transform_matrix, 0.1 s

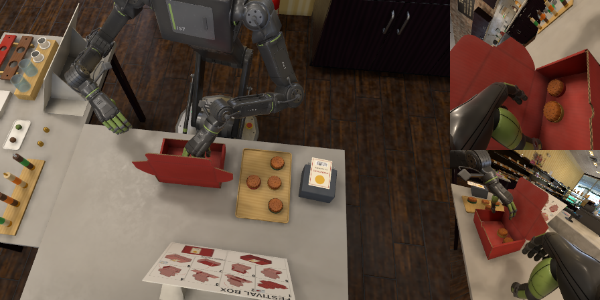R 428 -184 955, -3 32 -95, 63 74 23, 57, tips 15 11 124, 21 83 125, 4 83 125, -12 83 121, -27 85 109. L 480 117 894, 29 8 -95, -75 63 -18, 76, tips 15 -1 125, 23 -91 125, 6 -92 125, -10 -40 62, -21 -39 56. Base. Camera 917 401 2011, -41 -16 -90, -29 96 -4
right matrix: -0.779 0.626 -0.027 0.428 0.587 0.744 0.321 -0.184 0.221 0.234 -0.947 0.955; gripper: 0.057; thumb: 0.015 0.011 0.124; index: 0.021 0.083 0.125; middle: 0.004 0.083 0.125; ring: -0.012 0.083 0.121; little: -0.027 0.085 0.109
left matrix: -0.589 -0.753 0.294 0.480 -0.770 0.633 0.081 0.117 -0.247 -0.179 -0.952 0.894; gripper: 0.076; thumb: 0.015 -0.001 0.125; index: 0.023 -0.091 0.125; middle: 0.006 -0.092 0.125; ring: -0.010 -0.040 0.062; little: -0.021 -0.039 0.056
base: 0.000 0.000 0.000

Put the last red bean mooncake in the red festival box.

right matrix: -0.779 0.626 -0.027 0.428 0.587 0.744 0.320 -0.183 0.220 0.234 -0.947 0.956; ring: -0.012 0.082 0.122
left matrix: -0.596 -0.758 0.264 0.452 -0.764 0.637 0.105 0.161 -0.247 -0.139 -0.959 0.898; index: 0.023 -0.092 0.125; ring: -0.010 -0.040 0.064; little: -0.021 -0.039 0.059
